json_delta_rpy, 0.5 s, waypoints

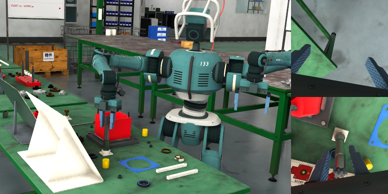R 549 -281 130, 0 0 -100, 18 98 0, 37. L 431 307 247, 0 -1 -100, 1 100 -1, 110. Base. Camera 2106 300 654, -94 -25 -23, -27 96 6

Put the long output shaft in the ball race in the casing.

{"right": {"position": {"x": -0.2, "y": -0.1, "z": -0.3}, "grip": 0.02}, "left": {"position": {"x": -0.6, "y": -0.3, "z": 0.0}, "rotation": {"roll": 0.6, "pitch": 0.0, "yaw": 0.3}}, "base": {"forward": -0.1, "left": 0.0, "turn_left": 0.0}}
